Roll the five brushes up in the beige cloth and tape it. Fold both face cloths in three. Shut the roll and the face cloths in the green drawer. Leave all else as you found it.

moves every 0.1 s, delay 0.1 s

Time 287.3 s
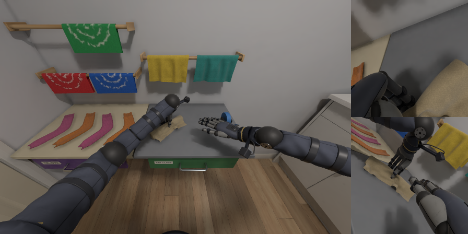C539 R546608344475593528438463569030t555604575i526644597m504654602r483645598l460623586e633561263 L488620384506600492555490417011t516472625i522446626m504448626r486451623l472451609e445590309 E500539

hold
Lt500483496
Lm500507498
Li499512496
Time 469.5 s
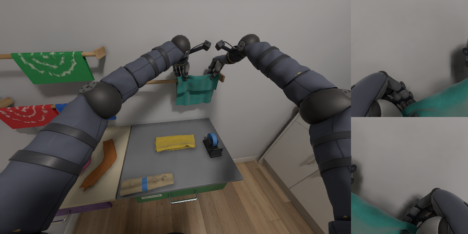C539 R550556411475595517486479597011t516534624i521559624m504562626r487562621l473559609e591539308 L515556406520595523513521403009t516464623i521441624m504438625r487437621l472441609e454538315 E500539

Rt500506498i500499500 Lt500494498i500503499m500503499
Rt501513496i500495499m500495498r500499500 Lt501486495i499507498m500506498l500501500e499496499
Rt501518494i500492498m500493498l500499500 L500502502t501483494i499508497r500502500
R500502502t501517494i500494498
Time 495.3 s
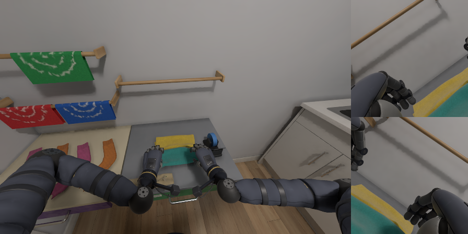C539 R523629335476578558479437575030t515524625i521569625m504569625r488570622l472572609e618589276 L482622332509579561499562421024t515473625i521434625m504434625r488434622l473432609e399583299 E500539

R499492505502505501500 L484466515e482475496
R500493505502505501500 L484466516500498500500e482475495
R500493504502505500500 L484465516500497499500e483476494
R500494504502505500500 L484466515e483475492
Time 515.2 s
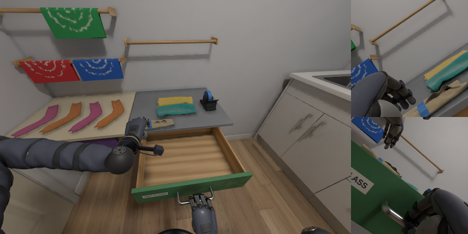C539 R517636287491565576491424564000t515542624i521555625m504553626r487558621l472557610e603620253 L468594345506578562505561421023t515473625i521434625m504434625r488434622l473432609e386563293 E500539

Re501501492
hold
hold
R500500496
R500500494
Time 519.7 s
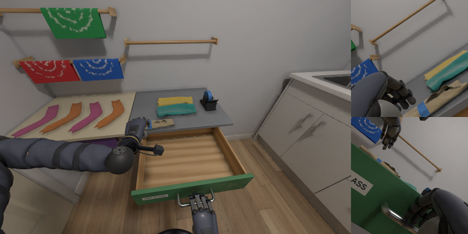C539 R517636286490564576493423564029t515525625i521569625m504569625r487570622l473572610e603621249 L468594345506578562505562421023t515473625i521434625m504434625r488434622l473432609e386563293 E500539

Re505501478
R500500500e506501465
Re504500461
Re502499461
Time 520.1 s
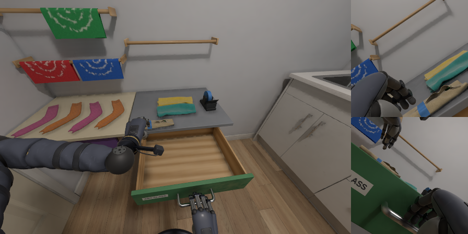C539 R517636286490564576493424564029t515525625i521569625m504569625r487570622l473572610e605622236 L468594345506578562505562421023t515473625i521434625m504434625r488434622l473432609e386563293 E500539

Re500499461
Re498498461
Re496497461
Re494496461
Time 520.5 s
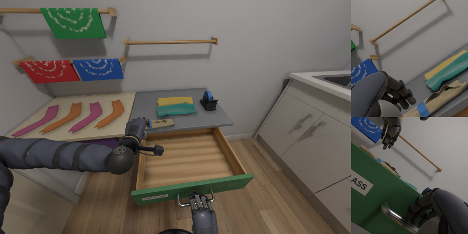C539 R517636286490565576493424564029t515525625i521569625m504569625r487570622l473572610e604621219 L468594345506578562505562421023t515473625i521434625m504434625r488434622l473432609e386563293 E500539

Re491495461
Re488494461
Re486493462
Re483492462
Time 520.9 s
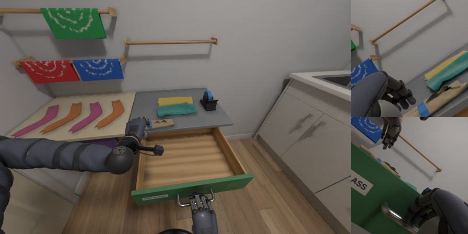C539 R517636286490564576493424564029t515525625i521569625m504569625r487570622l473572610e598619202 L468594345506578562505562421023t515473625i521434625m504434625r488434622l473432609e386563293 E500539

Re481491463
Re478490464
Re475489465
Re473489467
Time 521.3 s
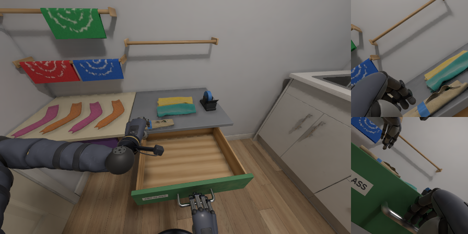C539 R517636286490564576493424564029t515525625i521569625m504569625r487570622l473572610e589614187 L468594345506578562505562421023t515473625i521434625m504434625r488434622l473432609e386563293 E500539

Re472488470
Re471487472
Re470487476
R500499500e476489482 Lt500506500i500494500m500494500r500494500l500493500
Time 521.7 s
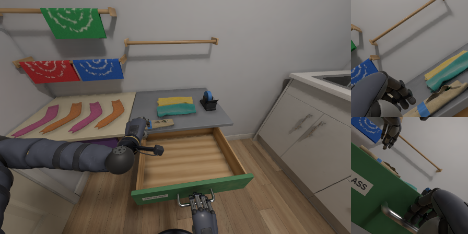C539 R517636286490564576493423564029t515525625i521569625m504569625r487570622l473572610e576609175 L468594345506578562505562421023t515473625i521434625m504434625r488434622l473432609e386563293 E500539

R500498498e489493490 Lt500514500i500485500m500486500r500486500l500487500
R501495497501499500500e500495495 Lt500517500i500483500m500486500l500485500
R502492495 Li500488500m500488500r500488500
R503490494502499500500
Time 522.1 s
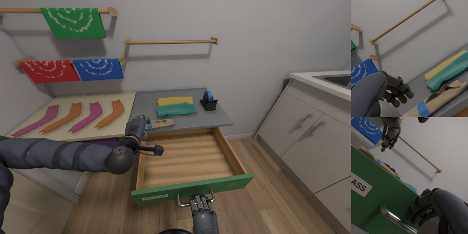C539 R517634285490564576492423563029t515525625i521569625m504569625r487570622l473572610e574606171 L468594345506578562505562421056t515489625i521417625m504419625r488419622l473416609e386563293 E500539

R505489494502497501500 L499500501l500497500
R509489496502494502500 L499500502500499501500
R513488499502490502500 L499500503499498501500
R515488501502487503500 L499501504499498501500
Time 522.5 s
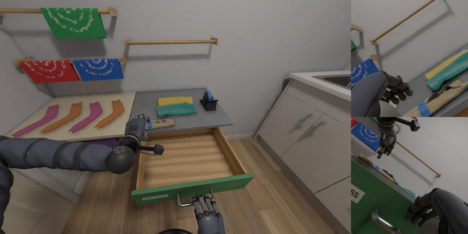C539 R521629283481561577488421560029t515525625i521569625m504569625r487570622l473572610e586603174 L468594346505579561506561421060t515491625i521416625m504416625r488416622l473413609e386563293 E500539

R515489502502486504500 L498501505500498501500
R516489503502486505500 L498501505499498501500
R516488503502486505500 L498501505499498501500
R516488503503486504500e552476543 L498501505499498502500
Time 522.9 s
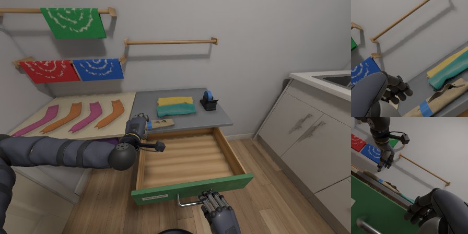C539 R527624284461557572481418554029t515525625i521569625m504569625r487570622l473572610e611596188 L467595348502579561507560421060t515491625i521416625m504416625r488415622l473413609e387563294 E500539

R516489504503486504500 L498501504
R516489504502486504500 L497501504500498501500
R516489504502486505500 L497501505500498501500
R515489504502486505500 L498501505499498501500
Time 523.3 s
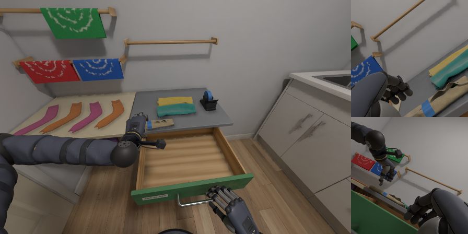C539 R533619285443551564476415547029t515525625i521569625m504569625r487570622l473572610e631582210 L466595350499580560508560421060t515491625i521416625m504416625r488415622l473413609e388563295 E500539

R516489504503486504500 L498501505499498502500
R515490503502487504500 L498501504499498502500
R511491503501490503500 L498501503
R507493502502492503500e504481524 L498500503500499500500
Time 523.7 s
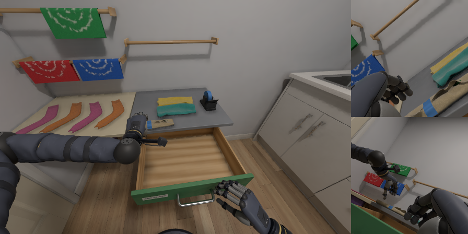C539 R539614286429546553473412539029t515525625i521569625m504569625r487570622l473572610e638566229 L465596352495581559509559420060t515491625i521416625m504416625r488415622l473413609e389562296 E500539

R507493502502492503500e502484521 L498500502500498500500
R511495503501495501500e502481518 L499500502
R511498503500498499500e500481515 L500500502
R506498502500498499500e500485517 L499500502500500501500e500500499
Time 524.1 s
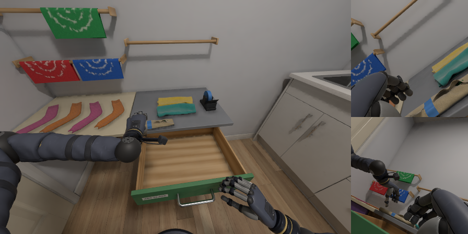C539 R542612287424544548471411536029t515525625i521569625m504569625r487570622l473572610e639558237 L464596353494581559510559420060t515491625i521416625m504416625r488415622l473413609e389562296 E500539

R500497502500497501500e499492519 Le502497502
R497497502500496502500e498494523 L499501502e500498500
R499497503500497502500e497492523 L500501502500499500500e500498501
R502496503500498501500e496489520 L499500501
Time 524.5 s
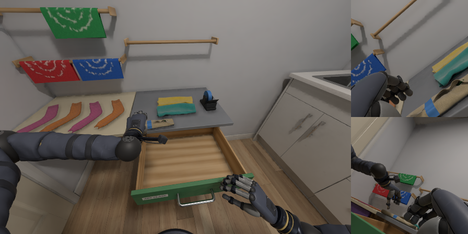C539 R542610288421542544471411534029t515525625i521569625m504569625r487570622l473572610e638554246 L464596354493581559510559420060t515491625i521416625m504416625r488415622l473413609e389562296 E500539

R503496503500498500500e496487519 L499500501
R503494511499499499500e495482521 L497502504499500500500
R502490521497501497500e492476523 L496504508
R500487528496504495500e492471519 L495505511499499500500
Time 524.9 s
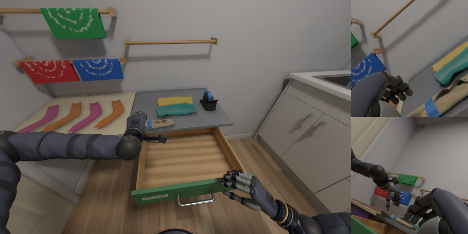C539 R544608293421544542469412536029t515525625i521569625m504569625r487570622l473572610e635546256 L463597356493581558510558419060t515491625i521416625m504416625r488415622l473413609e389562296 E500539

R498486530495506494500e492472513 L494505512
R498487531494507493500 L495505512
R498487532494508493500 L495505511
R496488534495508494500 L496505509
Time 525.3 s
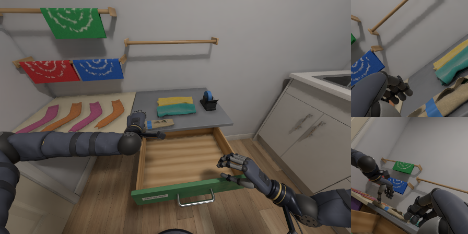C539 R543603307430556545465419546029t515525625i521569625m504569625r487570622l473572610e632535260 L461599361493582557511558419060t515491625i521416625m504416625r488415622l473413609e388563295 E500539

R494489535496509495500e495490506 L497505506499500500500
R493491536496509495500e493493512 L498505504
R492492537496509495500e490494517 L499505503
R491492537497510495500e487491522 L500505501
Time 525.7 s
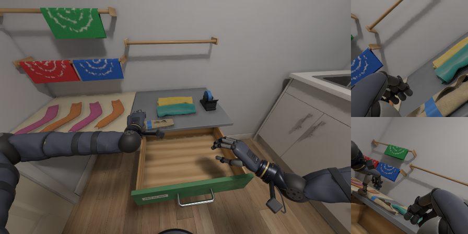C539 R541599322440564549465425556029t515525625i521569625m504569625r487570622l473572610e629531265 L460602363492582557511557419060t515491625i521416625m504416625r488415622l473413609e388563295 E500539

R490492537498510496500e481486528 L500505501
R490493537497510496500e476483530 L499504501
R490493538497510495500e477485527 L499504501
R490492538498510495500e481491522 L500504501
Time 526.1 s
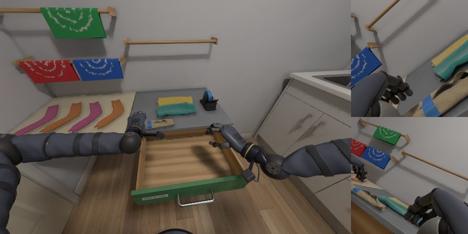C539 R537596339452570553469430564029t515525625i521569625m504569625r487570622l473572610e620524277 L460604363492582557511557419060t515491625i521416625m504416625r488415622l473413609e388564295 E500539

R490492537498509496500e483496520 L501504501
R490492538497509496500e483497519 L500505501
R490492538497510496500e482497519 L500505501
R491493536497509496500e482498518 L500505500
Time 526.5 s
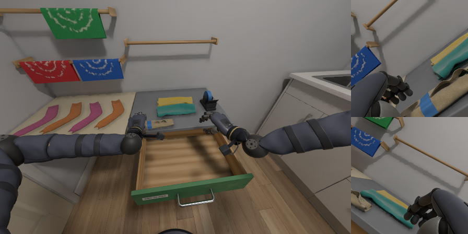C539 R533593353462574555474434570029t515525625i521569625m504569625r487570622l473572610e614522283 L460606364492582557511557419060t515491625i521416625m504416625r488415622l473413609e389565295 E500539

R491493533498508496500e483499517 L500504501
R494495525499507497500e487501513 L500503501
R496497517499505498500e492501508
R498498509
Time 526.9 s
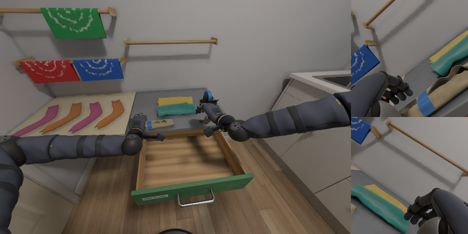C539 R531591367473578556479438576029t515525625i521569625m504569625r487570622l473572610e607522291 L460607364492582557511557419060t515491625i521416625m504416625r488415622l473413609e389566295 E500539

hold
hold
L500502500
L500504500
L500507500
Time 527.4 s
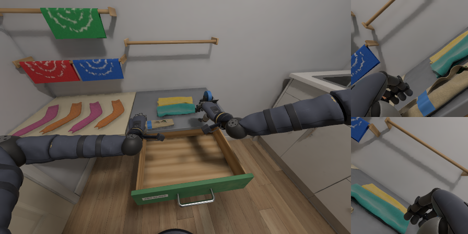C539 R530590367473578556479438576029t515525625i521569625m504569625r487570622l473572610e606522291 L460608364492582557511557419060t515491625i521416625m504416625r488415622l473413609e389566295 E500539

L500508500
L500507500
L500505500
L500504500
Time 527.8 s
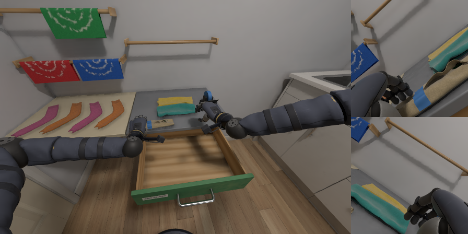C539 R530590367473578557479438576029t515525625i521569625m504569625r487570622l473572610e606522291 L460611364492582557511557419060t515491625i521416625m504416625r488415622l473413609e389568295 E500539

L500504500
hold
L500502500
hold
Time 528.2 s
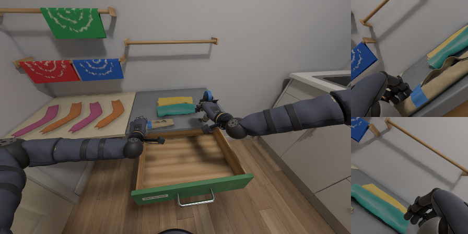C539 R530590367473578557479438576029t515525625i521569625m504569625r487570622l473572610e606522291 L460612364493582557511557419060t515491625i521416625m504416625r488415622l473413609e390569295 E500539

hold
hold
L500500498502500501500
L500501496505500501500
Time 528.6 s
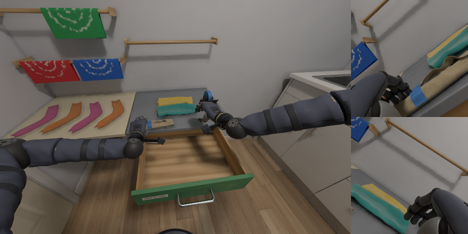C539 R530590367473578557479438576029t515525625i521569625m504569625r487570622l473572610e606522291 L460612364492582557511558419060t515491625i521416625m504416625r488415622l473413609e390569295 E500539

L501503493507501501500e501506499
L501503491509500501500e501505500
L502503490510500501500
L502504490510500501500
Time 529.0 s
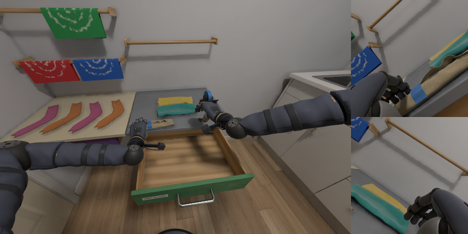C539 R530590367473578557479438576029t515525625i521569625m504569625r487570622l473572610e606522291 L460613361491574566510567426060t515491625i521415625m504416625r488415622l473413609e390572295 E500539

L501504491510500501500
L501504491510500502500
L501503493509500501500
L501502495506500501500
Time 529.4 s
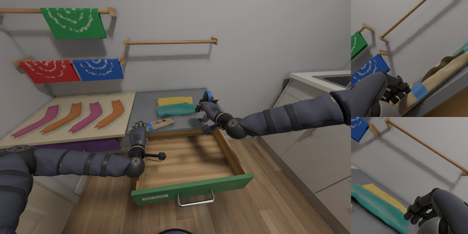C539 R530591367473578557479438576029t515525625i521569625m504569625r487570622l473572610e606522291 L461614358490564577508577437060t515491625i521415625m504416625r488415622l473413609e391577295 E500539

L500501498503500501500
L500501499
hold
hold
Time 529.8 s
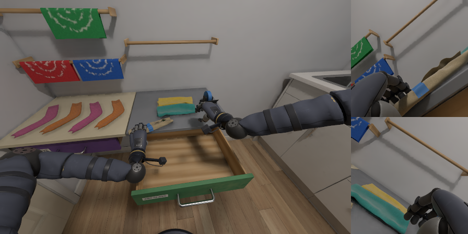C539 R530591367473578557479438576029t515525625i521569625m504569625r487570622l473572610e606522291 L461615357490560579507580440060t515491625i521415625m504416625r488415622l473413609e392578295 E500539

hold
hold
L500499500501499500500t500494500i500507500m500507500r500507500l500506500
L500499501501498500500t500489500i500512500m500512500r500512500l500511500
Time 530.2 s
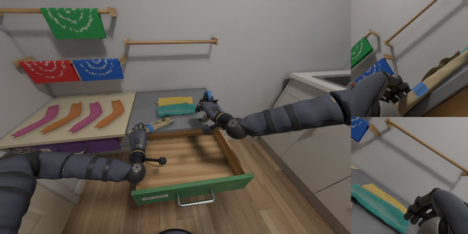C539 R530591367473578557479438576029t515525625i521569625m504569625r487570622l473572610e606522291 L461614357489560579508580441058t515490625i521417626m504417625r488417622l473415610e392578295 E500539

L500498502502498500500t500489500i500512500m500512500r500512500l500510500
L500498502502498500500t500490500i500507500m500506500r500506499l500508500
L500499501502497501500t500496500i500506500m500506500r500504499l500504500
L500500501502497501500t500500499i500503499m500501499r500503500l500504500
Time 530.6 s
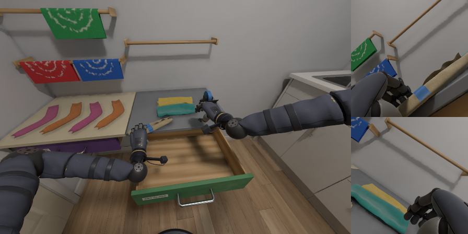C539 R530591367473578557479438576029t515525625i521569625m504569625r487570622l473572610e606522291 L460613358486557581510582444036t515477625i521426626m504427626r488429621l473427610e394579296 E500539

L500499502502498500500t501495499i500506499m500504499r500506500l500506500
L500498502502498500500t500498500i500504500r500501500l500501500
L500498501502497501500t501494499i500504500m500502500r500502500l500502500
L500498501502497501500t501487497i500507498m500504499r500502500l500502500
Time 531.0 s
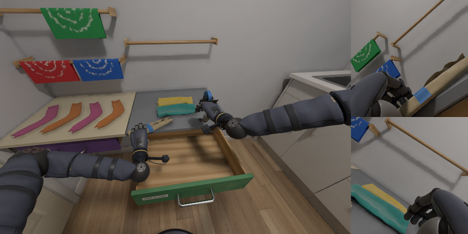C539 R530591367473578557479438576029t515525625i521569625m504569625r487570622l473572610e606522291 L460613359483555582511584447029t515474624i521430626m504430625r488432621l473430610e396580297 E500539

L500498502t500501500i500501500m500500501r500498500l500498500
L500498502501498500500m500499500
Le504498504
hold
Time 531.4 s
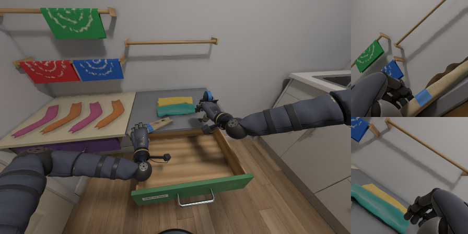C539 R530590367473578557479438576029t515525625i521569625m504569625r487570622l473572610e606522291 L460612359480553582512585448029t515474624i521431626m504430625r488430621l473428610e397580298 E500539

hold
Lt500501500
Lt500498500i500503500m500502500r500502500l500502500
Lt500495500i500506500m500504500r500505500l500505500
L500499500m500504500
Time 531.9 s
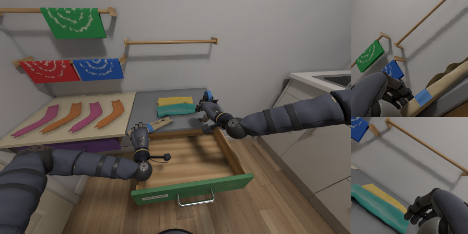C539 R530590367473578557479438576029t515525625i521569625m504569625r487570622l473572610e606522291 L460612359480553582512585448028t515474624i521432626m504431625r488431621l473429610e397580298 E500539

L500498501t500496500i500506499m500504500r500505500l500505500
L500498501t500496500i500507499m500504500r500505500l500505500
L500498501m500504500r500505500l500506500
L500499501t500496500i500505500m500504500r500505500l500506500
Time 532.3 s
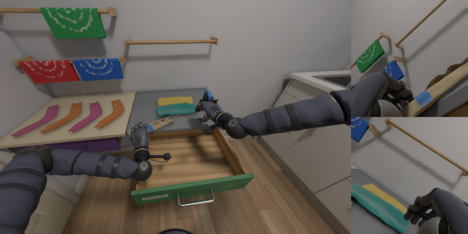C539 R530590367473578557479438576029t515525625i521569625m504569625r487570622l473572610e606522291 L460611360480553582512585448017t515469624i521438626m504437625r488438622l473436610e397580298 E500539

Lt500496500i500506500m500504500r500505500l500506500
Lt500495500i500506500m500504501r500505500l500506500
L500500500t500500499i500508499m500505500r500505500l500506499
Li499504499m500506500r500505500l500506499
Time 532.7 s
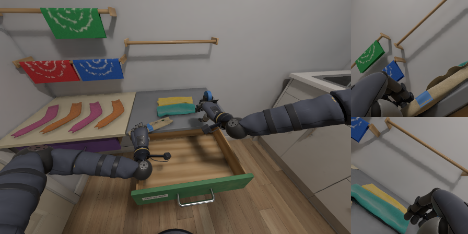C539 R530590367473578557479438576029t515525625i521569625m504569625r487570622l473572610e606522291 L460610360480553582512585448013t515468625i522440627m504440626r487444622l473444610e397580298 E500539

Lt500499499m500507499r500505500l500506500
Lm500507499r500506500
Lt500494499i500507498m501503498r500504499l500501500
Lt501486496i500512496m501505497
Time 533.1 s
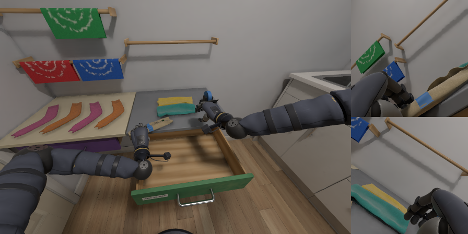C539 R530590367473578557479438576029t515525625i521569625m504569625r487570622l473572610e606522291 L460610360480553583512585449012t515470624i521442626m503444627r487448623l473450610e397579298 E500539

Lt502479493i499515495m501506496r501505498
Lt502479493i499515495r501504498
hold
Lt501482494m500506498
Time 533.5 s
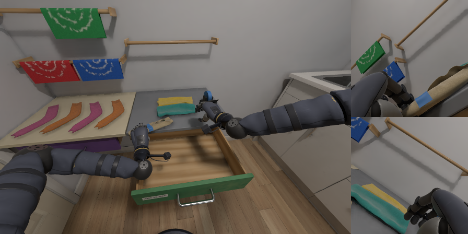C539 R530590367473578557479438576029t515525625i521569625m504569625r487570622l473572610e606522291 L460610360480553583512585449008t516467624i522443627m504445625r487449622l473450609e397579298 E500539

Lt501481494
Lt501480493i498516494m500507498l500501500
Lt501479493
hold
